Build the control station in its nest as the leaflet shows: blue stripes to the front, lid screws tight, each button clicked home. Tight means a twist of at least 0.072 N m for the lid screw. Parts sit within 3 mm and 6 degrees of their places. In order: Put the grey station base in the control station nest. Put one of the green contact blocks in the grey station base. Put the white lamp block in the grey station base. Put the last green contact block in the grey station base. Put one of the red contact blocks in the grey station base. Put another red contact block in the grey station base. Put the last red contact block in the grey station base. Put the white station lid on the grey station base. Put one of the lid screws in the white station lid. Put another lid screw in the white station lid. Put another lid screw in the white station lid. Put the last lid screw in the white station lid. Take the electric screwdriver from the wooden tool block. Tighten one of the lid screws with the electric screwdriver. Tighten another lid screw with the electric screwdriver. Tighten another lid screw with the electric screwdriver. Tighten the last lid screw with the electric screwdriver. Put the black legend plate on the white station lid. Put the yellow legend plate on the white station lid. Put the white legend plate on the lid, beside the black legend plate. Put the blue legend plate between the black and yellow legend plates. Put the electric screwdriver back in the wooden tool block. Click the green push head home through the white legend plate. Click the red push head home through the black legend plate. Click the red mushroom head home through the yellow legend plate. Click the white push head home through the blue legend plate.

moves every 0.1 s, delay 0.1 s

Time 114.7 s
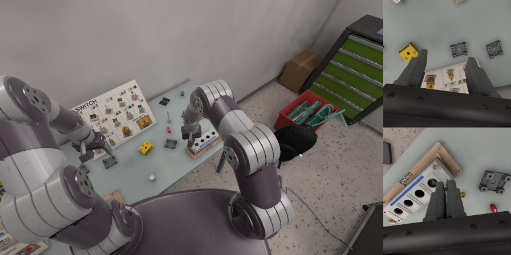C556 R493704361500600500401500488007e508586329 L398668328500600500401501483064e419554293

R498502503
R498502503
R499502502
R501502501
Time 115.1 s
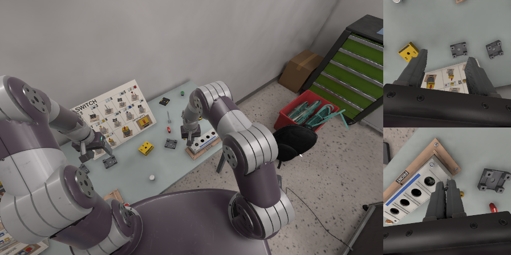C556 R492705363499600499401499488007e508587330 L398668328500600500401501483064e419554293

R501502500
R501502500
R501503500
R501504499
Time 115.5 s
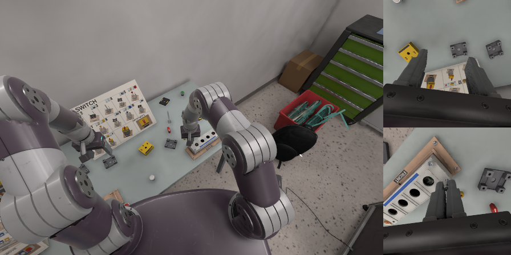C556 R492706363499600500401499488007e508589330 L398668328500600500401501483064e419554293

R501504499
R501504499
R501504499
R501505499
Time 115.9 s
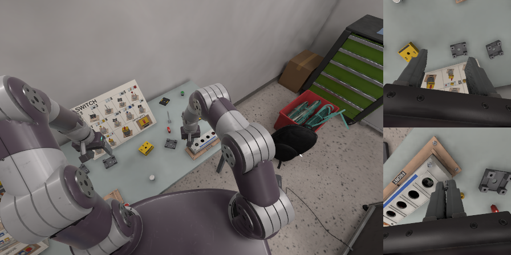C556 R492708363499600500401499488007e508590331 L398668328500600500401501483064e419554293

R501505499
R501504499
R501504499
R501504499
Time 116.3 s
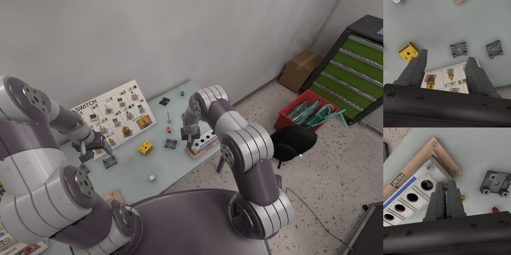C556 R492710363499600500401499488007e507592331 L398668328500600500401501483064e419554293

R501504499
R501504499
R501504499
R501504499
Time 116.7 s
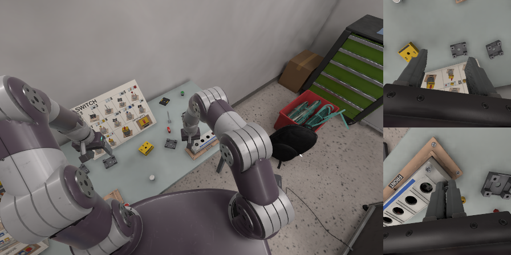C556 R492713363499600500401499488007e507594332 L398668328500600500401501483064e419554293

R501499499
hold
hold
hold
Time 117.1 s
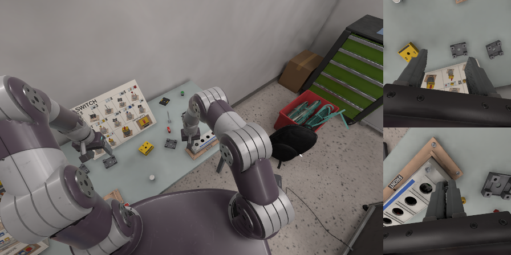C556 R492713363499600500401499488007e507594332 L398668328500600500401501483064e419554293

hold
hold
R501499499500500500513
hold
hold
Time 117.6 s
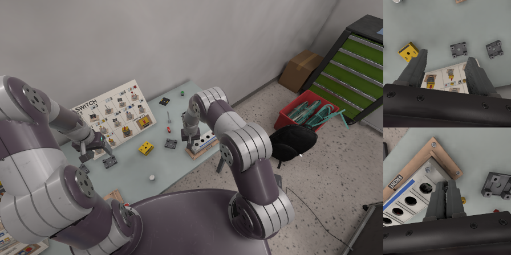C556 R492713363499600500401499488016e507594332 L398668328500600500401501483064e419554293

hold
R501498500
R501494499
R500489499
R500486499
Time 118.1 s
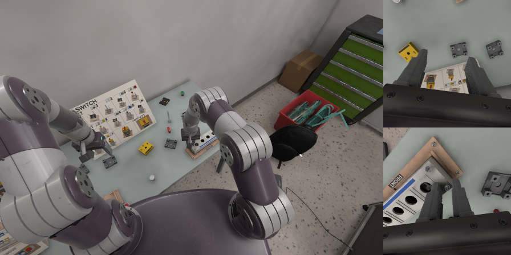C556 R492712363499600500401499488020e507593331 L398668328500600500401501483064e419554293

R505485500
R521486504500499500500
R538488508
R549489512500499500500
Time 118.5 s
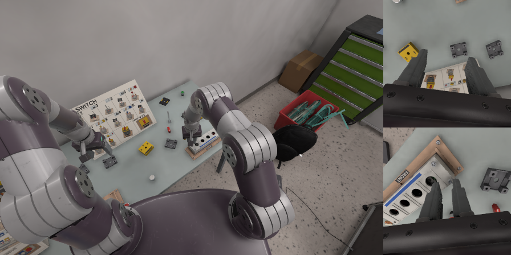C556 R496706364499600500401499487020e510588331 L398668328501600500401501483064e420554293

R554490513500499500500
R555491512500499499500
R555492512500498499500
R555494512
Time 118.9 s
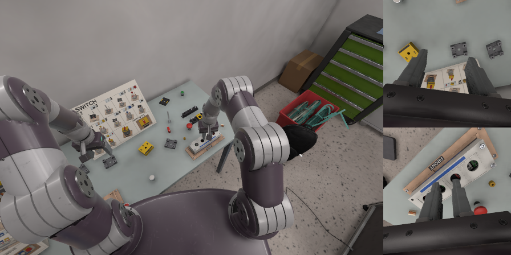C556 R517702369499600500401499486020e524585333 L398668328501600500401501483064e419554293

R555496512500499499500
R555498513501499499500
R555500513501499499500
R555503512500499499500
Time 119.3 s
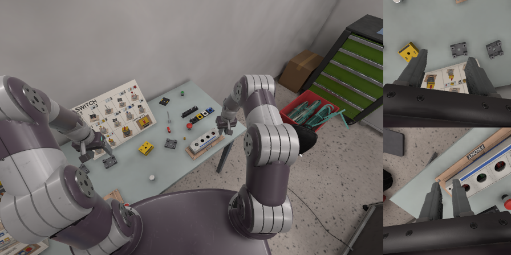C556 R539700375499600500401499483020e539585335 L398668328501600500401501483064e419554293

R555505512500498498500
R554507512
R554507513500499499500
R554508513501499499500
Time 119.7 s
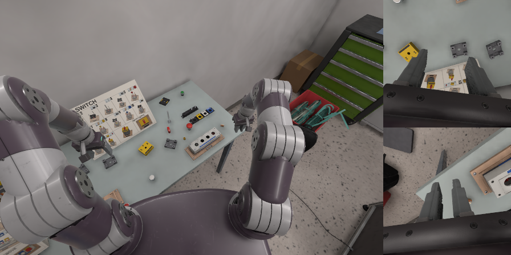C556 R562702380499600500402499481020e552591337 L398668328500600500401500483064e419554293

R554508512501499499500
R551508511501499499500
R546508510500499499500
R534506508500499499500
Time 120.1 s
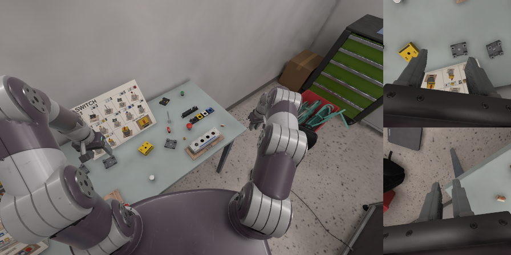C556 R584706386499600500402499479020e565602337 L398668328500600500401500483064e419554293

R522504505
R510501502
R503500500501500499500
R500499499
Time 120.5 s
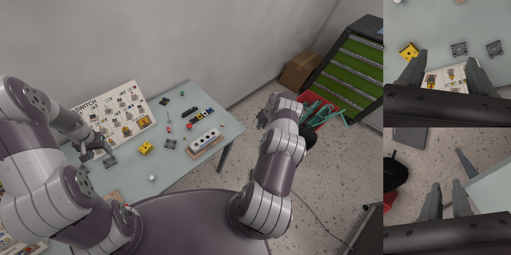C556 R595708388499600499402499478020e570611337 L397668328500600500401500483064e419554292

hold
B501501501
B504504510
B511511524
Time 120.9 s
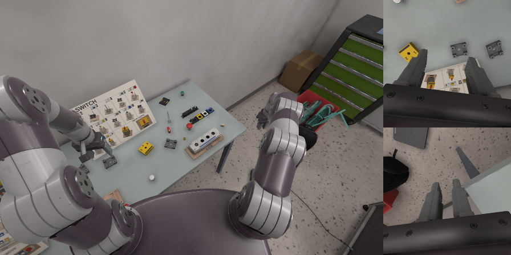C556 R595708389500600500402500478020e570611337 L397668328500600500401500483064e419554293

B518518540
B524525553
B528530563
B531533569
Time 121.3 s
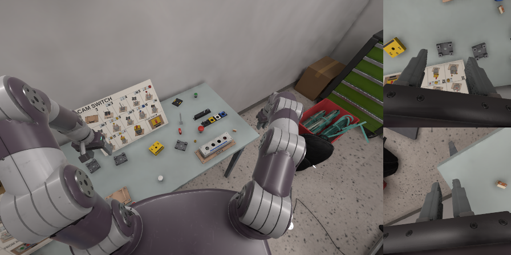C556 R594708389499600500402500478020e568610338 L396668328500600500401500483064e417555294

B531533570
B529532567
B526528560
B522523549
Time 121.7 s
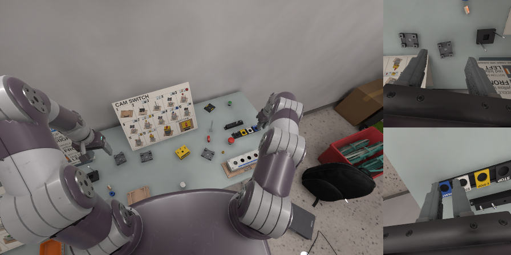C556 R595709388500600500402500478020e571610336 L398668327500600500401500483064e419554291

B515516534
B508508518
hold
hold
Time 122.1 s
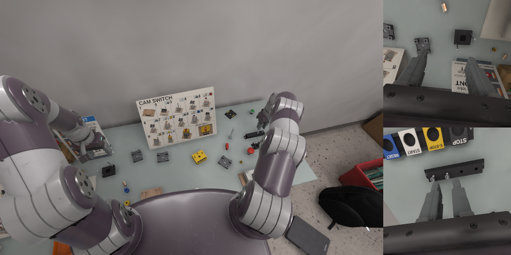C556 R596708388501600500402500478020e572610336 L398669327501600500401501483064e421554291

hold
hold
hold
hold
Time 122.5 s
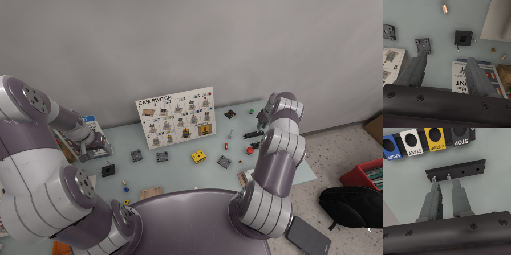C556 R595708389500600500402500478020e569611338 L397668328500600500401500483064e418554293

hold
hold
hold
L499498499
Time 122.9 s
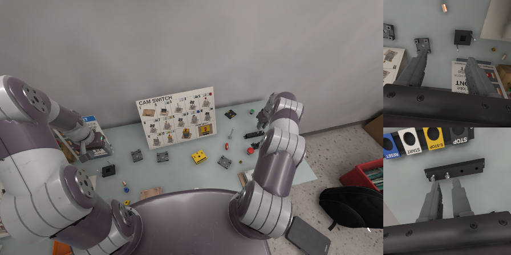C556 R595708388500600500402500478020e570610337 L398668328500600500401500483064e419554292

R497499500 L494494499
R495498500500499500500 L488489498
L482485496
R499498499 L479484495
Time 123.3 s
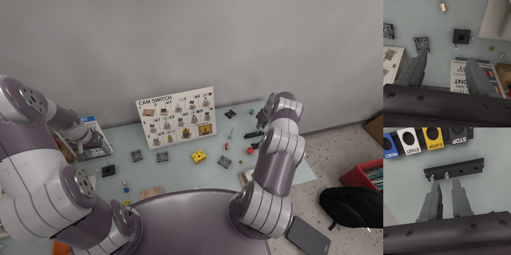C556 R594708389500600500403500478020e570610337 L395666328500600500401500483064e418553291

L482488496
L488493497
L493496499
hold
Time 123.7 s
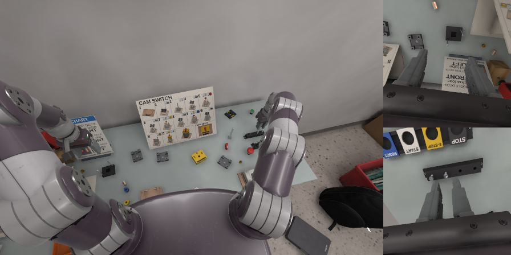C556 R594708389500600500403500477020e570610338 L388661327501600501401501483064e416552289

hold
hold
hold
hold
R498499499 L499500498
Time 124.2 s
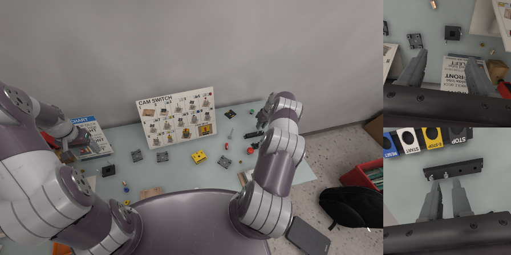C556 R594708389500600500403500477020e570610337 L388661327500600500401500483064e416552289

hold
L499500499
hold
hold
R501506497
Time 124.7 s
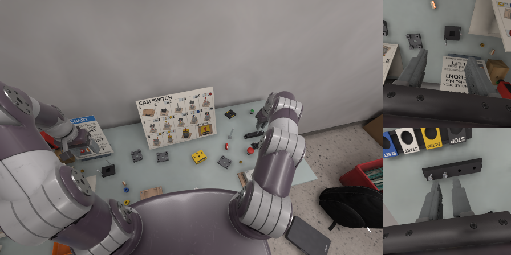C556 R594708389500600500403500477020e570610338 L387661327500600500401500483064e416552289

R502514495
R502518495
R502517497
R501514498
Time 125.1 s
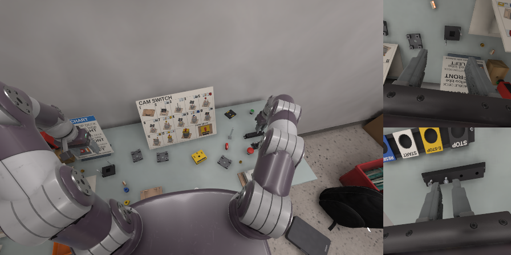C556 R594713388500600500403500477020e570614337 L387661327500600500401500483064e416552289

R500511499
hold
hold
R500498499
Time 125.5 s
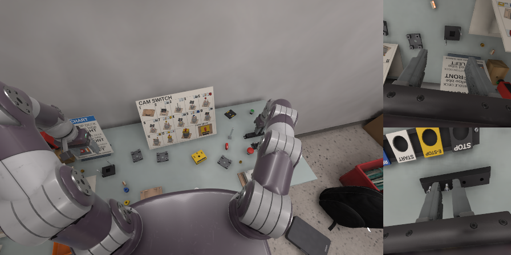C556 R595718387500600500403499477020e570619337 L387661327500600500401500483064e416552289

R500499498500501500480
hold
hold
hold
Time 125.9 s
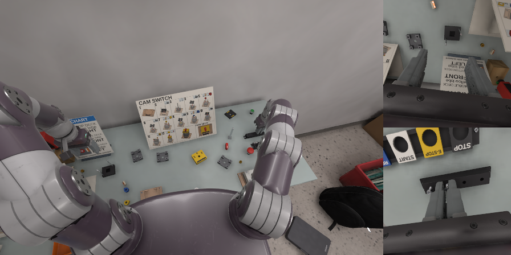C556 R595718387500600500402500478008e570619337 L387661327500600500401500483064e416552289

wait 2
R500495499
R499491499
R499486499
R499482499
R500479499
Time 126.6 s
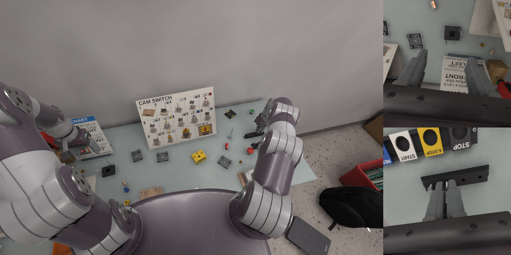C556 R595715387500600500402500478008e570616337 L387661327500600500401500483064e416552289

R500478495
R504479481
R508480464
R511480452500500500500
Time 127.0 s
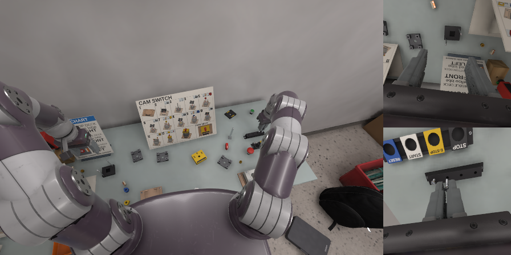C556 R595707384500600500402500478008e571605335 L387661327500600500401500483064e416552289

R513482446
R513486444
R513492443
R513498443498499500500
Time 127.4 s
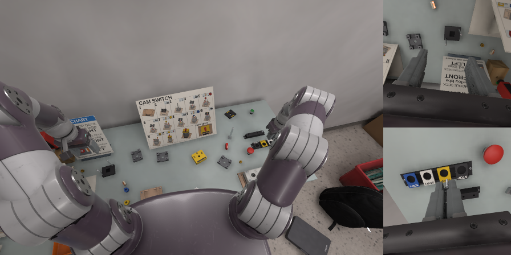C556 R600700364500600501402500478008e575588326 L387661327500600500401500483064e416552289

R514503443
R513506445
R512507450
R509505461
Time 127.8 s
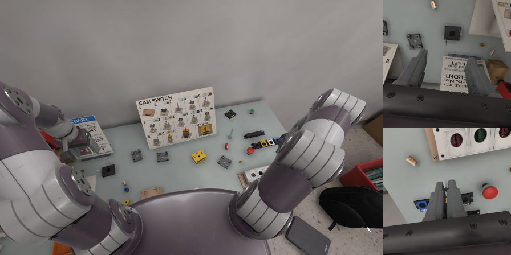C556 R606700340500600500403500477008e582582315 L387661327500600500401500483064e416552289

R506504474
R503502486
hold
hold
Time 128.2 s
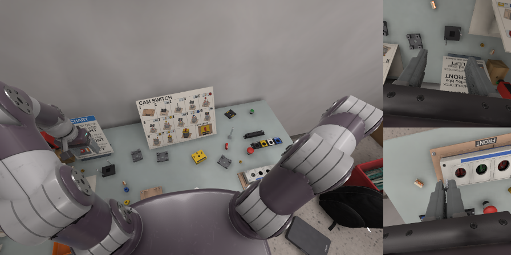C556 R608702329500600500403500477008e585582309 L387661327500600500401500483064e416552290

hold
hold
R500500501
R499501502
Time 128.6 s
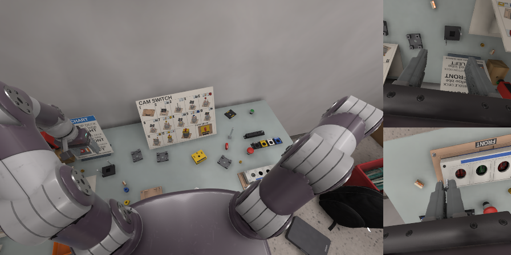C556 R609702329500600500403500477008e585582309 L387661327500600500401500483064e416552289

R499501503
R499501504
R499501504
R498502503
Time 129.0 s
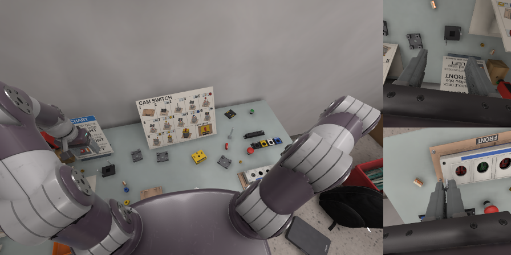C556 R608703331500600499403500477008e585583310 L387661327500600500401500483064e416552289

R498502502
R499501503
R499501503
R499501503
